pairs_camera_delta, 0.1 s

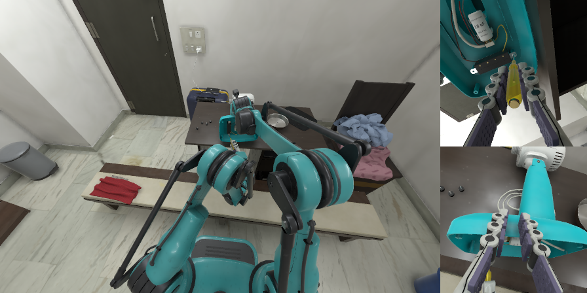R 93 -191 882, 3 -11 99, 100 1 -3, 17. L 77 -12 921, -19 -61 76, -13 79 60, 14. Camera 766, 0 -64 -77

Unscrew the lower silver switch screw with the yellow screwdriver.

R: position x=+1 y=+1 z=+1 rotation rx=-0.3 ry=+0.0 rz=+0.2 | L: position x=+0 y=-2 z=+1 rotation rx=+5.9 ry=+19.1 rz=-23.8 grip=-14
